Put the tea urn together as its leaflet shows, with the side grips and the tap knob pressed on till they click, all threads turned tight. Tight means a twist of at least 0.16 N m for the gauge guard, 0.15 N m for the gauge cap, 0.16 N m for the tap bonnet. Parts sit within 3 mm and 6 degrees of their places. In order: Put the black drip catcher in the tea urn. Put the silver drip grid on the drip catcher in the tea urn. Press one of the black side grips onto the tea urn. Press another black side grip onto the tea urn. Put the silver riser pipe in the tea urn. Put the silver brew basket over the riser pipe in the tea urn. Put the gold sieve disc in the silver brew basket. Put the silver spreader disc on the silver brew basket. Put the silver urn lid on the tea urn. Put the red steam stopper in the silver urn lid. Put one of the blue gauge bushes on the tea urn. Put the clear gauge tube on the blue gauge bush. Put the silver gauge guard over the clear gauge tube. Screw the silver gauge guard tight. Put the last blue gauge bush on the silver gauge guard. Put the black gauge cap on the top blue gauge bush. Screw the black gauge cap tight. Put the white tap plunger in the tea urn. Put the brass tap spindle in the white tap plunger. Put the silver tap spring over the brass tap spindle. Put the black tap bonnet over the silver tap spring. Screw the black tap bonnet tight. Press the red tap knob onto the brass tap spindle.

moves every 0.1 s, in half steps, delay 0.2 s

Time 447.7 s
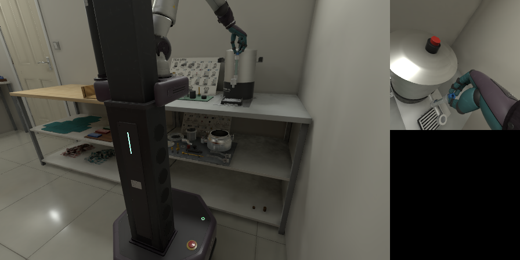C522 R561493537499600502599500516009t515533624i524556626m506558625r490543556l478541551e486410461

hold
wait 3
R501502498502500501500
R501506498
R501512498501500503500
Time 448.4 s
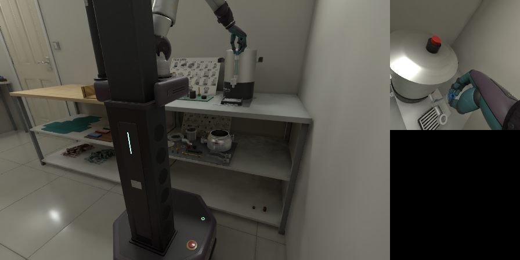C522 R561493537499600502599500516009t515533624i524556626m506558625r490543556l478541551e486410461

R499514497
hold
hold
hold
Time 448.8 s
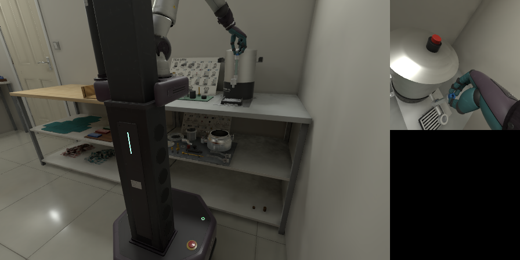C522 R561495537498600503599501516009t515533624i524556626m506558625r490543556l478541551e487410461

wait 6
Rt501510497
R499504497
hold
hold
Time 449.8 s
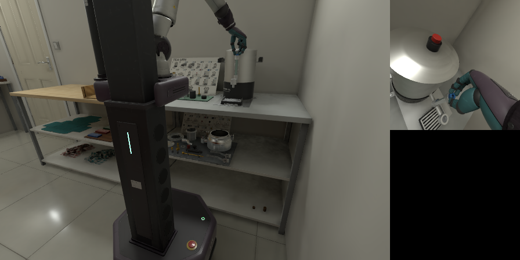C522 R561495537498600503599501516009t515533624i524556626m506558625r490543556l478541551e487411461

R499504496
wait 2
R501504496
hold
R501504498
hold
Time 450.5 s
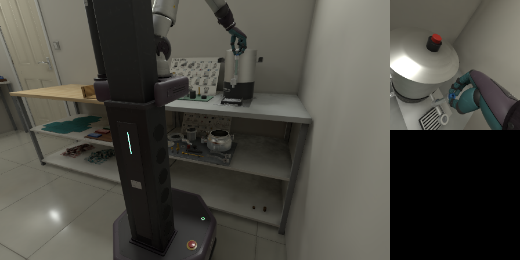C522 R561495537499600503599501516009t514533624i524556626m506558625r490543556l478541551e487410461

R500504500
R498504499
hold
R496504499
R494504498
R495504496
R496504494
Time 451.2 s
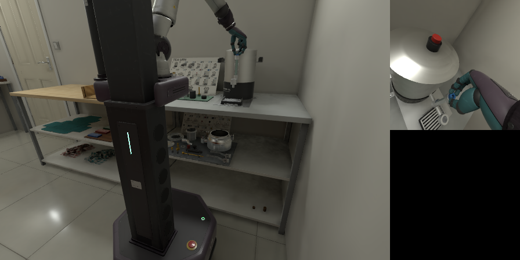C522 R561495537499600503599501516009t514533624i524555625m506558625r490543556l478541551e487411461

R498506493
R500506494
R502506494
hold
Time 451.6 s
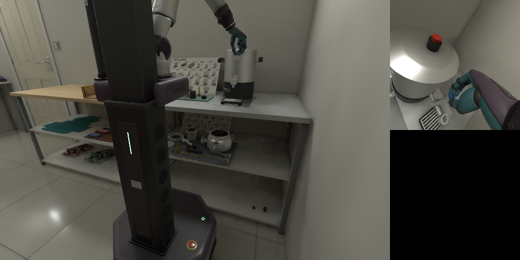C522 R561495537499600503599501516009t514533624i524556626m506558625r490543556l478541551e486410461

R503506497
R503506499
R502506501
R500506500
R497506501
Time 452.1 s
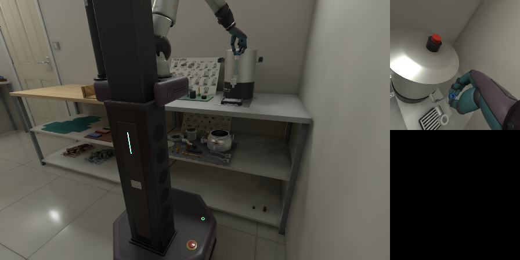C522 R561495537499600503599501516009t514533624i524555625m506558625r490543556l478541551e487411461

R496506501
R494506498
hold
R497506497
R499506496
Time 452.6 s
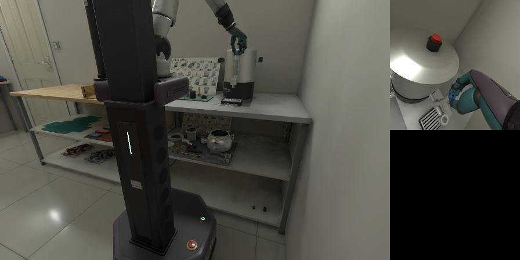C522 R561495537499600503599501516009t514533624i523555625m506558625r490543556l478541551e487411461

R499504496
hold
R499502497
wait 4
R499498497
R499492497
R499488497t503511497m501498499
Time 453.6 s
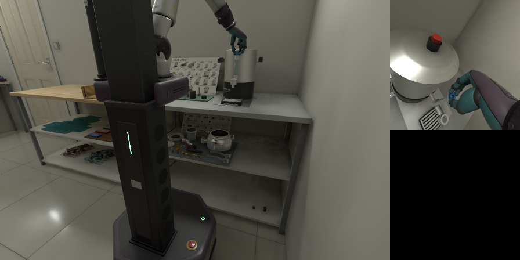C522 R561495537498600503599501516009t514533624i524555625m506558625r490543556l478541551e487411461

R499484497
hold
R499492497
hold
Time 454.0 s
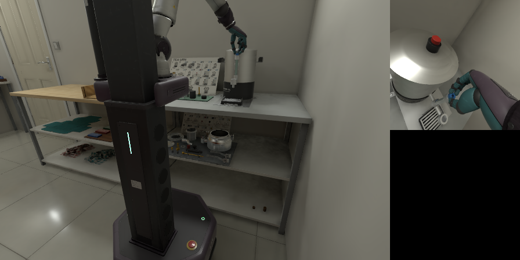C522 R561494537498600503599501516009t514534624i524556626m507559625r490543556l478541551e486410461

hold
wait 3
R501504496502500501500
R501508496
R501512496
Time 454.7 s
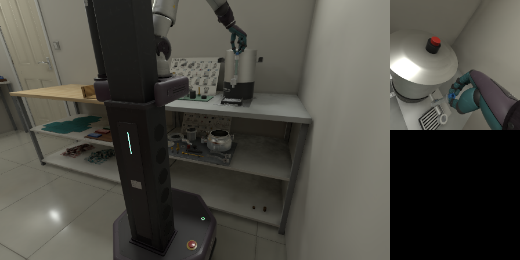C522 R561493537498600503599501516009t514534624i524556626m507559625r490543556l478541551e486410461

R501512498
hold
hold
R501506498
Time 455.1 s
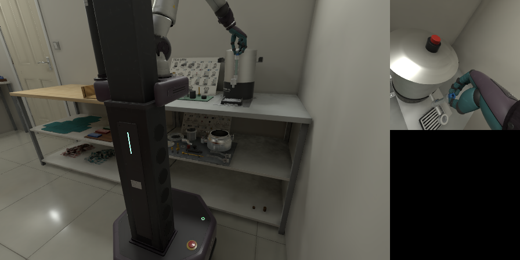C522 R561494537498600504599501516009t515533624i524556626m507559625r490543556l478541551e486410461

hold
hold
hold
hold
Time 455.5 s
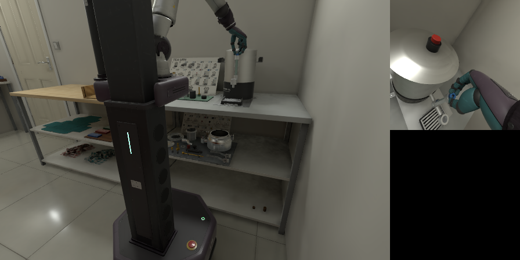C522 R561495537498600504599501516009t515533624i524556626m507559625r490543556l478541551e486410461

R499498496
R499494496
R501488496
R501486496
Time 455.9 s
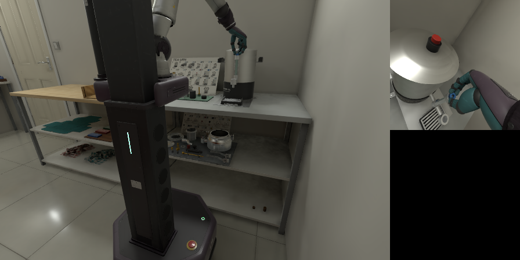C522 R561495537498600504599501516009t515533624i524556626m507559625r490543556l478541551e486410461

hold
R499492497
hold
hold
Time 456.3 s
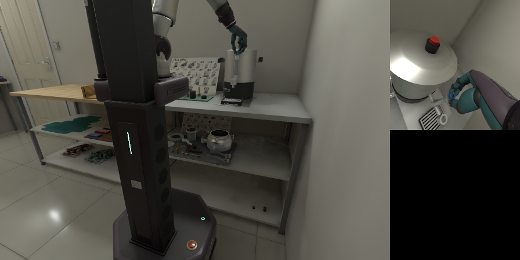C522 R562493536498600504599501516009t515533624i524556626m507559625r490543556l478541551e486410460

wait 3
R498502499504500501500
R497506501505500504500
R497512501
R498514499
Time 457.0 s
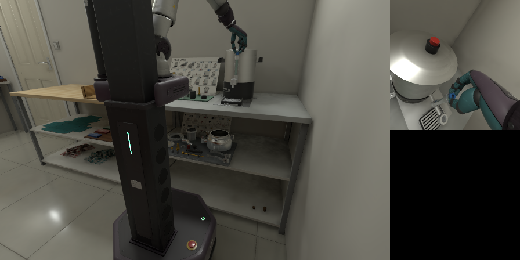C522 R561493537498600504599502516009t515533624i524556626m507559625r490543556l478541551e486410460

R499512497502500501500
hold
hold
hold
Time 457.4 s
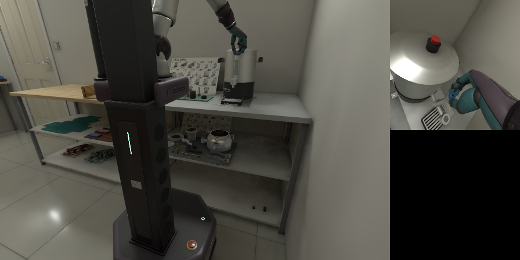C522 R561495537496600506599503516009t514534624i524556626m507560625r490543556l478541551e486410460

hold
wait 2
R498500499t504510497m499496499
R498494499
R498490499
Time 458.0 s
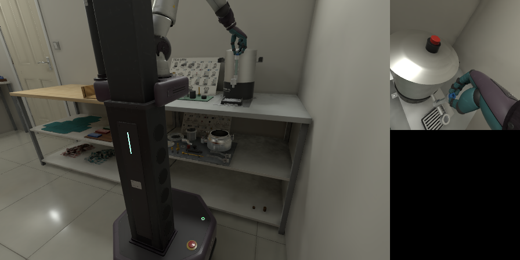C522 R561495537496600506599503516009t514534624i524556626m507560625r490543556l478541551e486410460

R501486498
R501488498
hold
R499496497t501510497
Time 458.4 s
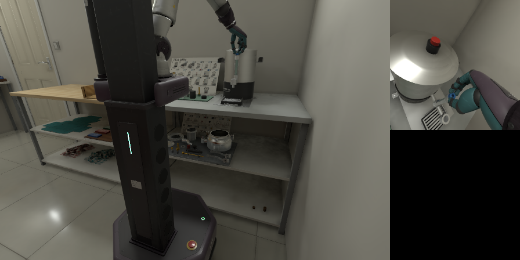C522 R561493537496600506599503516009t516534624i524556626m506559625r490543556l478541551e486410460

hold
hold
hold
hold
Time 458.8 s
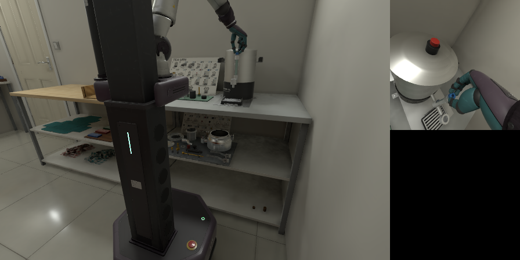C522 R561493537496600506599503516009t516534624i524556626m506559625r490543556l478541551e486410460

R499502496499500502500
R498506493
R498512493
R499514496499500502500t500509497m500496498
R499510496
hold
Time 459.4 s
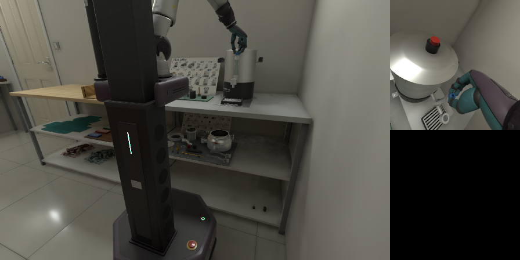C522 R561494537495600506599504516009t516534624i524556626m506559625r490543556l478541551e486410460

hold
hold
hold
hold
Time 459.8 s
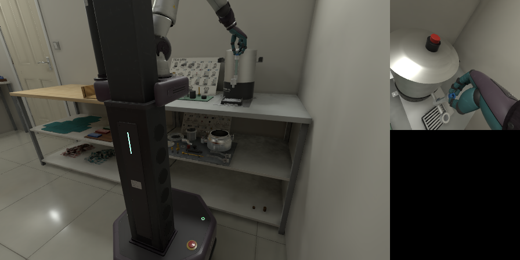C522 R561495536495600506599504516009t515534624i524556626m506559625r490543556l478541551e487410460

hold
Rt500505499i499497499m500498499
Rt500499500i500499500m500499500
Rt500498500i500502500m500502500
Rt500496500i500504500m500505500
Rt500491500i500514500m500511500r500499502l500499502
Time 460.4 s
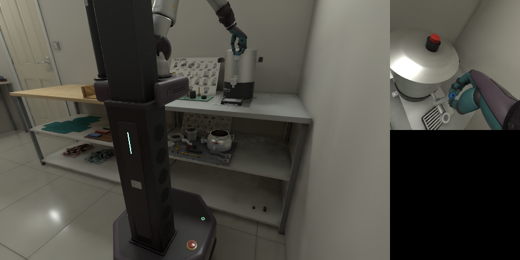C522 R561495536495600506599504516011t515532624i524557626m506559625r490543556l478541551e487410460

Rt500493500i500515499m500511500r500498505l501497503
Rm500507500r500499504l500498505
Ri500502500m500501500r500497504
R500492500i500498500m500498500r500498504l500500502
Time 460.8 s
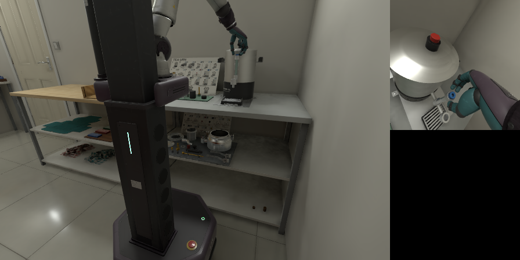C522 R561495536495600505599504516031t514525624i524570625m506571625r490542559l479539554e487410460

R500482500l501500502
R498474499r500500502e501498490
R499472497r500500502l501500502
R499476497
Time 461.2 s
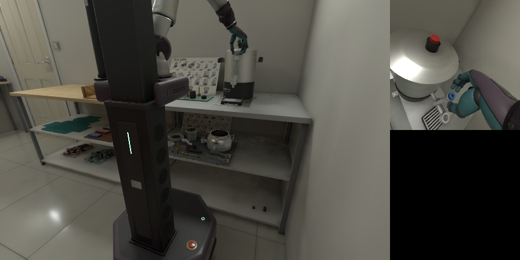C522 R561494536495600506599504516031t514524624i524570625m506569625r490540564l479539557e487410460

Rl500500502
Rr500501501
hold
hold
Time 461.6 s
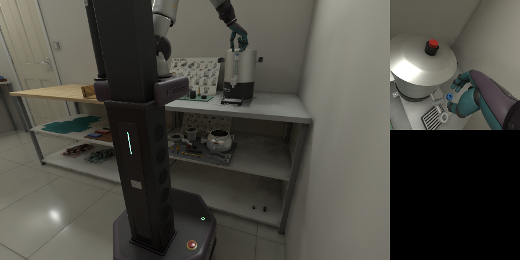C522 R561491536495600506599504516031t514524624i524570625m506569625r490540565l479539559e486410459

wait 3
R484492503t501492500i500508500m500508500
R463484508
R434470519498496499500
R410466528499494497500t500498500
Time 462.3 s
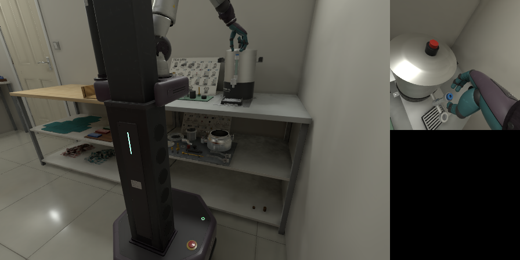C522 R560490537495600506599504516039t515520624i524574625m506574625r490540566l479539560e486410458

R391484534499492497500
R384514536497492497500
R395552533496492499500
R412586528496492499500
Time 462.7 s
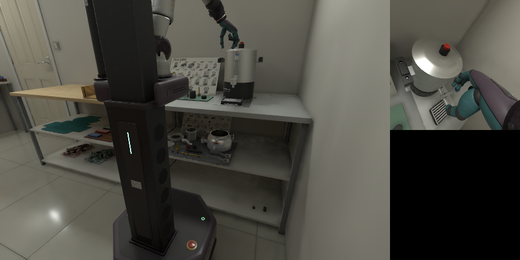C522 R545486541496600505598503519046t515516624i524578625m506577625r490540566l479539560e480408457

R429610522498492499500
R441624518499492497500
R449628514499492497500e521520554
R451630513499492497500e524524564
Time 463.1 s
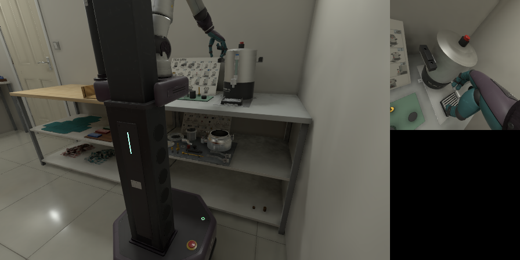C522 R531500546497600503597502523046t515516624i524578625m506577625r490540566l479539560e478408460

R454632511499492497500
R454632511499492497500
R454632511499492497500
R453630513498492499500
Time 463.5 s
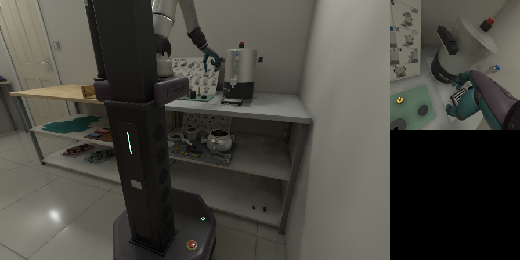C522 R523522549499600501596501527046t515516624i524578625m506577625r490540566l479539560e482412470

R456624512498494499500
R463614510499494497500e502556585
R475590506e502548568
R487564502
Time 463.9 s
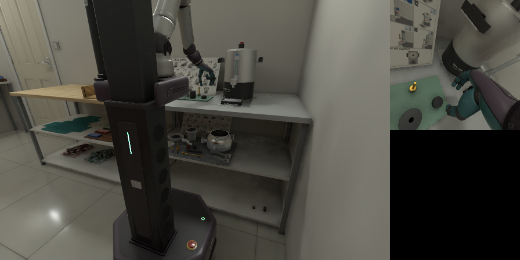C522 R516543551499600500595501531046t515516624i524578625m506577625r490540566l479539560e483419485

R494536498
hold
hold
R501500498
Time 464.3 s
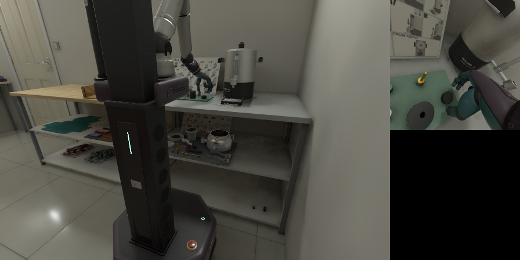C522 R513553552500600500595500532046t515516624i524578625m506577625r490540566l479539560e483426494

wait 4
R501512498
R501526498t500505500i500496500m500495500
R501534498
R501532498t500505500i500496500m500495500
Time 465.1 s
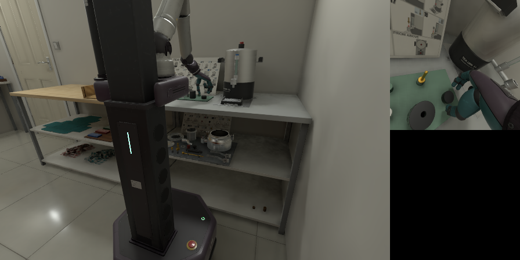C522 R513554552500600500595500532046t515516624i524578625m506577625r490540566l479539560e483426495

R499522497t500504500i500496500m500496500
Rt500503500i500496500m500496500
Rt500503500i500496500m500496500
R501500498t500503500i500496500m500495500
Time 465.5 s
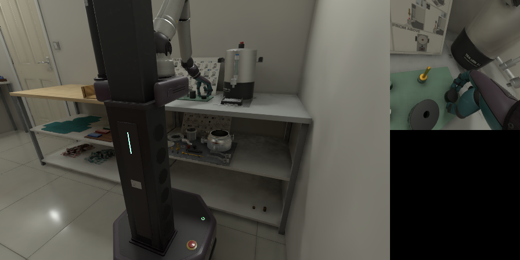C522 R513559552500600500595500532035t515522624i524572625m506571625r490540566l479539560e483430499

Rt500504500i500496500m500501500
Rt500499500i500496500m500501500
Rt500506499i499499500m500497499r500500499l500500499
Rt500511497i499497499m500493498r500500497l501500497
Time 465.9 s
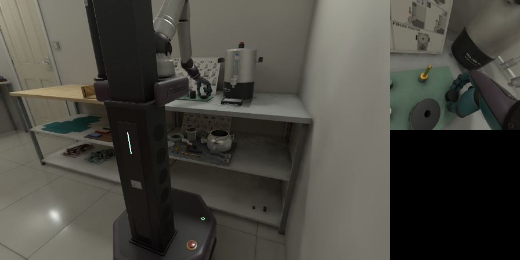C522 R513560552500600500595500532029t515524624i524568625m506568625r490540566l479539560e483430499

Rt500509498i499499499m500496499
Rt501509498i500497499m500496499r500500497l501501497
Rt501510498i499495499m500494498r500500497l501500497
Rt501511498r500500497l500500498
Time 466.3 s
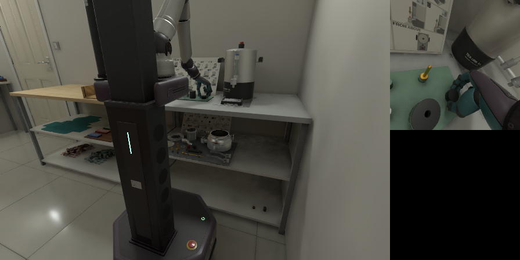C522 R513560552500600500595500532028t515525624i524568625m506568625r490540564l479539557e483430499

R501488498r500500497l500500498
R501470498r500500497l500500498
R508442494l500501498
R522412491499502502500
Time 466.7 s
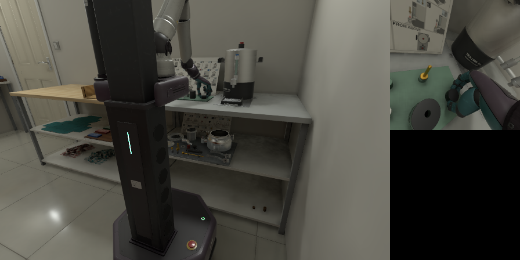C522 R513560552500600500595500532027t515525624i523568625m506568625r490540560l479539554e483430499

R536390487500504500500r499501498l500501499
R546376484500508500500
R549370481500508500500
R552368480500508500500i500495499r500502499l500501499e501450405
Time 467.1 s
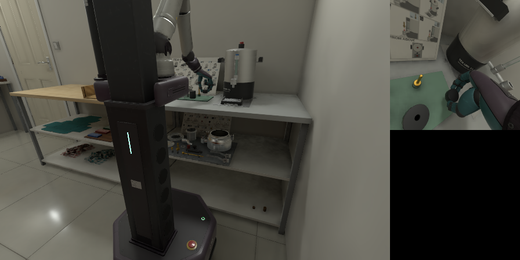C522 R516548551500600500595500531027t515525624i523568625m506568625r490540558l479540552e483423490

R552368480499508502500
R553368481499508502500
R556368479500508500500
R558370478500508500500
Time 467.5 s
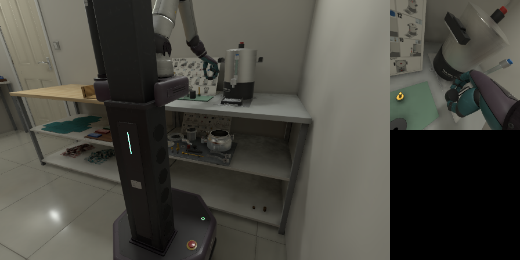C522 R524527548500600500596500527027t515525624i524568625m506568625r490542556l478541551e483414475

R568374475500508500500
R577382474500508500500
R589394470500508500500
R602410463500508500500
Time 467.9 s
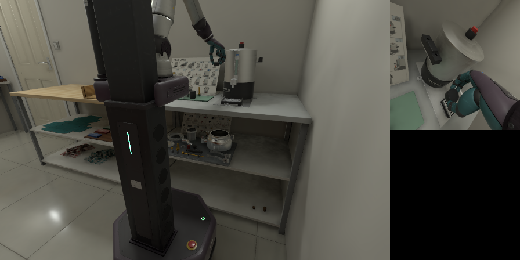C522 R534505545500600500597500522027t515525624i524568625m506568625r490543556l478542551e481410464

R609428460500508500500
R609448460
R590474468500506500500
R557502477e527508501
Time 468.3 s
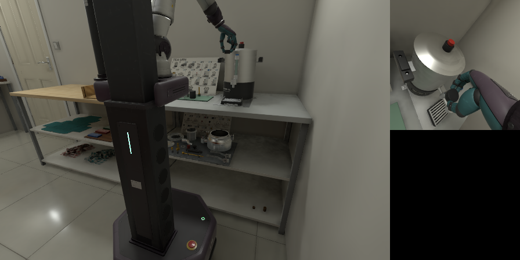C522 R550490540500600500598500518027t515525624i524568625m506568625r490543556l478542551e481409460

R527518488
hold
hold
hold
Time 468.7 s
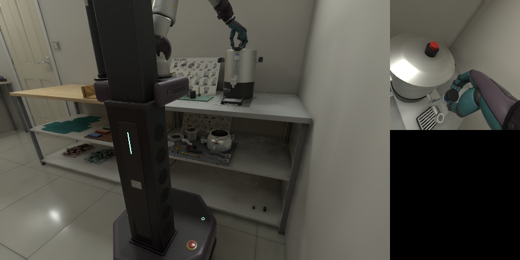C522 R561488536499600500599501515027t515525624i524568625m506568625r490543556l478542551e486410460

hold
R499500497
hold
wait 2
R497506497501500498500
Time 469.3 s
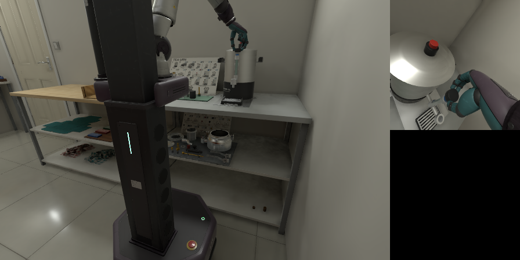C522 R562489536500600500599500515027t515525624i524568625m506568625r490543556l478542551e486410460

R494512498501498496500
R494516498
R496514499
R499510497
hold
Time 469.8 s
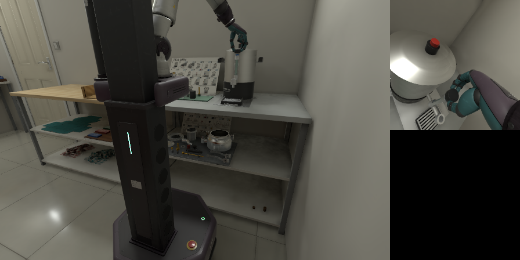C522 R561491536501600500599499516027t515525624i524568625m506568625r490543556l478542551e486410460

hold
hold
hold
R501504498
R501510498
